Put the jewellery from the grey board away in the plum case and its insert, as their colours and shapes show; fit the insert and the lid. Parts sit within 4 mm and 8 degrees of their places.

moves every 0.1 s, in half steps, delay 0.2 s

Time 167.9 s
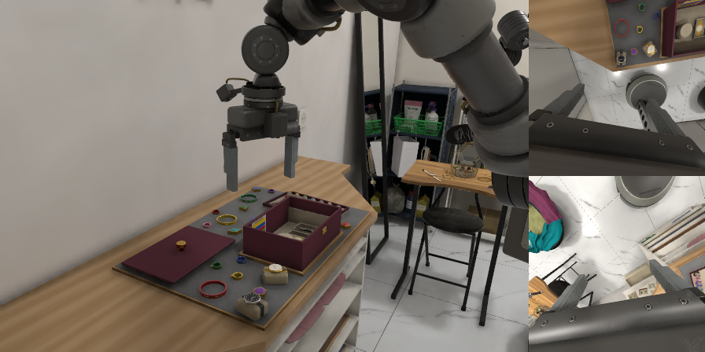C518 R669569568500600500420500440110e727490549 L502562426500600500580500560110e537481374

hold
B501500503
B505500510
B510500522
B516500533
L496502500 B520501543
R494500500 B525501553
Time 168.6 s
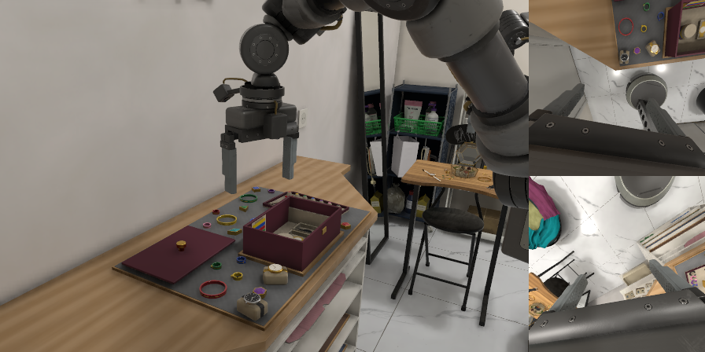C518 R659569571500600500423500436110e718490555 L500562420500600500577500564110e538481370

B528502560
L499502496 B532502566
B535502572
R496500500 B536502575
B538503581
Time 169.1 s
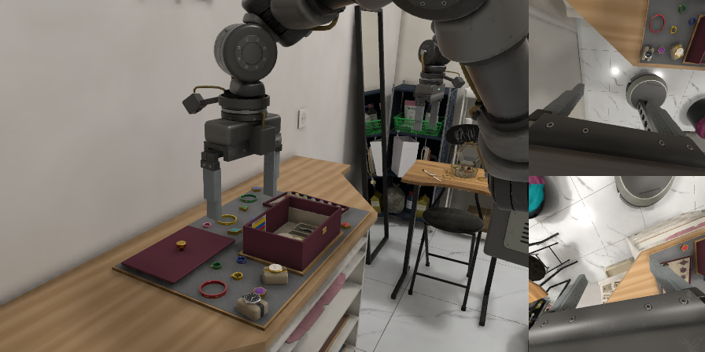C518 R615569577500600500440500420110e676490575 L494562394500600500560500580110e543481354

B539503583
B539503582
L501500497 B538503580
B537503577
B535503573
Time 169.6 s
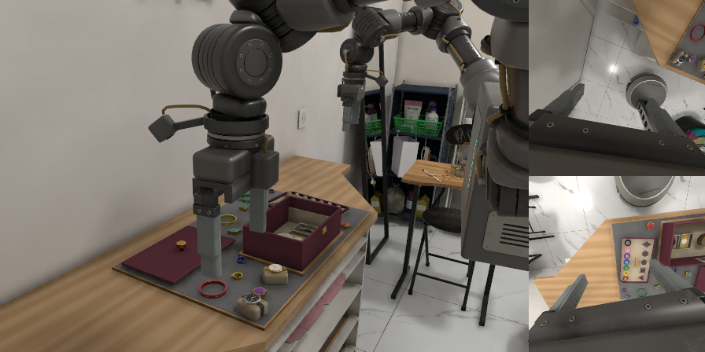C518 R562569571500600500463500407110e628490585 L495562362500600500537500593110e552481339

B532502566
L500500500 B529502559
B525502551
R503500503 B520501544
B515501532
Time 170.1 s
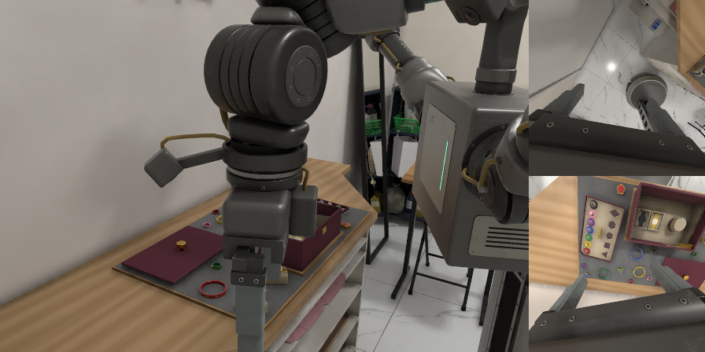C518 R516569553500600500487500401110e575490583 L503562335500600500512500599110e565481326

L503498503 B511501522
R505498502 B506501512
R505500502 L500498504
hold
hold
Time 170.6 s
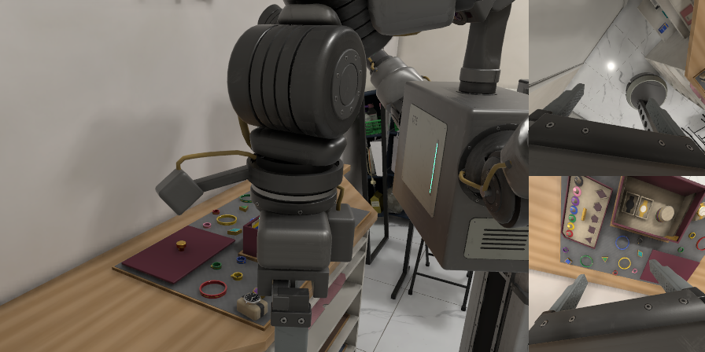C518 R501569545500600500496500400110e553490579 L508562326500600500504500600110e571481321

hold
hold
hold
hold
hold
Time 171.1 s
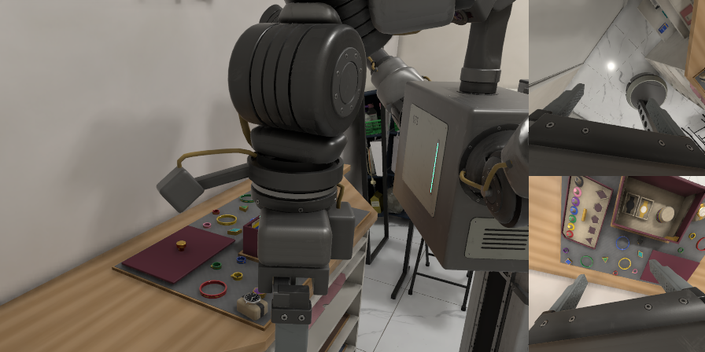C518 R502570545500600500496500400110e554490579 L508562326500600500504500600110e571481321

B500500500
R500492500e500494500 L500494500e500494500
R500482500e500482500 L500482500e500482500
R500468500e500468500 L500468500e500468500
R502458499e500458500 L500456500e500458500
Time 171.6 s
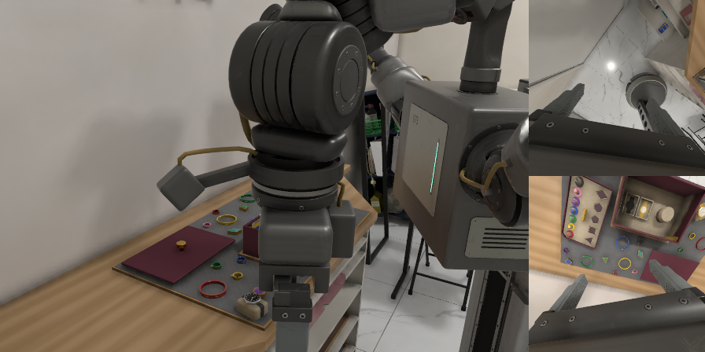C518 R502569545500600500496500400110e553490579 L508561326500600500504500600110e571480321

R502448499e502452499 L500448500e501452504
R500446500e503450497 L500444500e502450506
R498450501e501454497 L500450500e501454504
R500454500e500456500 L500454500e500456500
R500456500e500456500 L500456500e500456500
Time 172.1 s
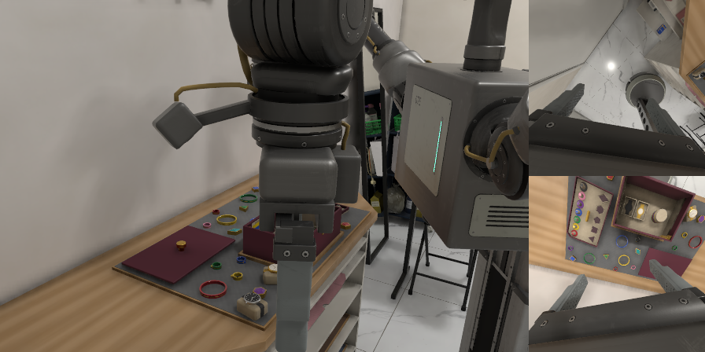C518 R502556545500600500496500400110e554477578 L508548326500600500504500600110e571468322

R500458500e500456500 L500458500e499456498
R500456500e500456500 L502458499e500456500
R500456500e500456500 L502458499e500456500
R500458500e498458501 L500458500e500458500
R500458500e500458500 L500456500e499458498
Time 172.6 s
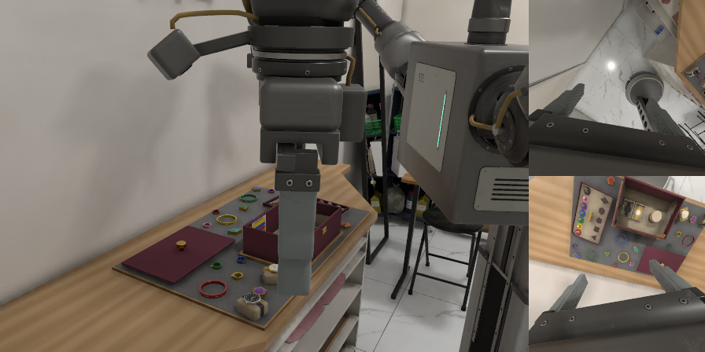C518 R502546545500600500496500400110e554469578 L508538326500600500504500600110e571459322

R500458500e500458500 L500458500e499458498
R500458500e500456500 L500458500e500456500
R500456500e500456500 L501456502e500456500
R500458500e500458500 L501456502e500456500
R500456500e500458500 L500456500e500456500
